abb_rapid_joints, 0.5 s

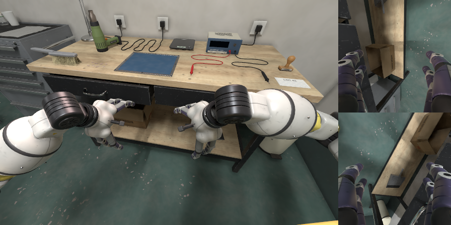R joints 70 38 -65 136 57 -101 68, 591 -146 714, 46 15 -87, 83 27 49, 202, tips 29 -117 235, 29 117 235, -29 117 235, -29 -117 235. L joints 47 38 -42 132 -137 99 -138, 679 205 701, 56 -21 -80, -75 28 -59, 202, tips 29 117 235, 29 -117 235, -29 -117 235, -29 117 234. Torso joints 380. Camera 168 -6 1247, 72 -6 -69, -8 -100 0
T_ROB_R: MoveAbsJ [70.3,37.9,-65.5,136.2,56.7,-100.6,68.2], vmax, fine, tool0;
T_ROB_R: g_MoveTo 201.7;
T_ROB_R: Set_thumb [29.5,-116.8,234.6];
T_ROB_R: Set_index [29.5,116.5,234.6];
T_ROB_R: Set_middle [-29.5,116.5,234.6];
T_ROB_R: Set_ring [-29.5,-116.6,234.6];
T_ROB_L: MoveAbsJ [47.5,37.7,-41.8,131.7,-136.5,98.6,-137.5], vmax, fine, tool0;
T_ROB_L: g_MoveTo 201.7;
T_ROB_L: Set_thumb [29.5,116.9,234.5];
T_ROB_L: Set_index [29.5,-116.8,234.5];
T_ROB_L: Set_middle [-29.5,-116.9,234.5];
T_ROB_L: Set_ring [-29.5,116.9,234.5];
Set_torso [379.5];

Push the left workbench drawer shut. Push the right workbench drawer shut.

T_ROB_R: MoveAbsJ [70.5,39.3,-64.6,130.9,57.1,-97.1,62.6], vmax, fine, tool0;
T_ROB_R: Set_thumb [29.5,-116.6,234.7];
T_ROB_R: Set_index [29.5,116.3,234.7];
T_ROB_R: Set_middle [-29.5,116.3,234.7];
T_ROB_R: Set_ring [-29.5,-116.3,234.7];
T_ROB_L: MoveAbsJ [50.4,33.9,-43.0,123.6,-137.5,96.6,-141.0], vmax, fine, tool0;
T_ROB_L: Set_index [29.5,-116.9,234.5];
